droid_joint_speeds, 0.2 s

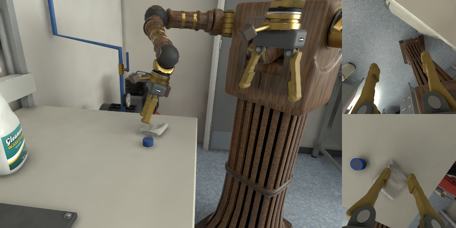R joints 96 34 66 103 -112 -71 103, 514 -176 931, 30 -14 -94, -45 -89 -1, 40. L joints 151 14 22 111 -30 -49 34, 429 186 1102, 0 0 -100, 0 -100 0, 100. Torso joints 459. Camera 889 425 1230, -58 -72 -38, -79 62 3

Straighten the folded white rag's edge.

[0.11, 0.19, -0.05, 0.18, 0.03, 0.28, -0.73, 0.62, 0.05, 0.02, 0.02, -0.03, 0.03, -0.08, -0.02, 0.00, -0.028]
